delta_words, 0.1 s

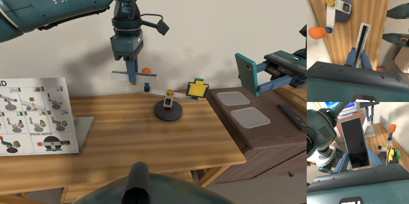R 277 186 287, -93 31 -18, -19 0 98, 58. L -62 198 332, -1 100 -1, -16 -1 -99, 18. Base. Head -6 43. Camera 487, 0 68 73, 100 0 0

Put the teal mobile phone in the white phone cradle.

R right 0 tipaway 0 close 10 L up 1 tipaway 0 close 18 B500476476 E501500
